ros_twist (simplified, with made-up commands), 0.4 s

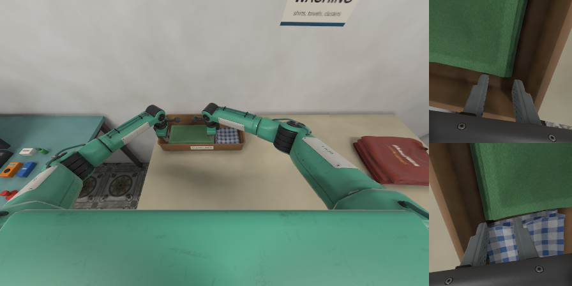R 670 20 888, 9 0 -100, 100 2 9, 32. L 660 289 886, 9 0 -100, -100 -2 -9, 32. Base. Head 0 55. Camera 129 2 1583, 57 0 -82, 0 -100 0

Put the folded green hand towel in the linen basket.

right_twist: {linear: {x: 0.001, y: 0.000, z: 0.014}, angular: {x: 0.00, y: 0.04, z: -0.01}}
right_gripper: {position: 0.032}
left_twist: {linear: {x: -0.001, y: 0.000, z: 0.012}, angular: {x: 0.02, y: 0.04, z: 0.00}}
left_gripper: {position: 0.032}
cmd_vel: {linear: {x: 0.000, y: 0.000}, angular: {z: 0.000}}
head: {pan: 0.00, tilt: 0.00}
